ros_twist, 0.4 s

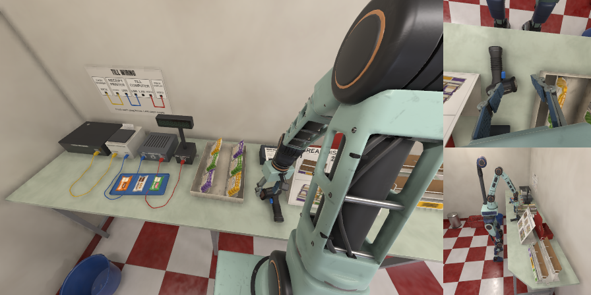R 362 -17 122, -2 6 -100, -32 94 6, 72. Base. Camera 1 144 726, 71 8 -70, 12 -99 0

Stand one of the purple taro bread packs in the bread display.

twist: {linear: {x: 0.049, y: 0.275, z: 0.053}, angular: {x: -0.30, y: 0.42, z: 1.00}}
gripper: {position: 0.072}
cmd_vel: {linear: {x: 0.000, y: 0.000}, angular: {z: 0.000}}
